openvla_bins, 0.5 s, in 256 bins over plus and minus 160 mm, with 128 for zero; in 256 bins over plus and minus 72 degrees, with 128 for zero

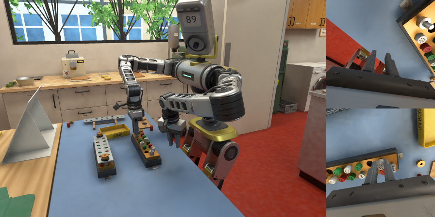R -136 112 1068, 1 95 32, -37 -29 88, 17. L 49 153 938, 13 88 46, -83 -16 54, 24. Base. Camera 513, -1 -95 -31

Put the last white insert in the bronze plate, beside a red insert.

128 139 131 128 128 128 23 128 128 128 128 128 128 55 128 128 128
